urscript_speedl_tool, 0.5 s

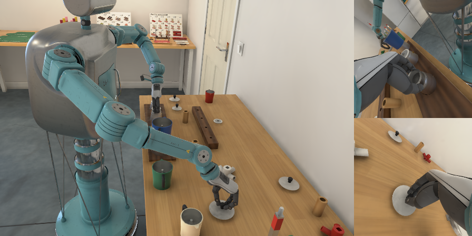R 199 697 675, 0 100 0, 97 0 -25, 10, tips 15 31 125, 21 56 126, 4 57 125. L -80 655 1299, 5 100 -4, -10 4 99, 38, tips 16 -18 124, 21 -71 125, 4 -70 125. Base. Camera 1532, 2 48 88, 100 -5 0

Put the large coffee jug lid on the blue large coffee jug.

speedl(in_tool([0.026, -0.029, -0.066, 0.00, 0.00, -0.10]), a=5) # right
rq_move(255) # right
set_thumb([0.000, 0.000, 0.000]) # right
set_index([0.000, 0.000, 0.000]) # right
set_middle([0.000, 0.000, 0.000]) # right
speedl(in_tool([0.000, 0.000, 0.002, 0.00, 0.00, 0.00]), a=5) # left
rq_move(155) # left
set_thumb([-0.002, 0.024, 0.003]) # left
set_index([0.002, -0.016, 0.002]) # left
set_middle([0.000, -0.011, 0.002]) # left
set_base([0.000, 0.000, 0.000])
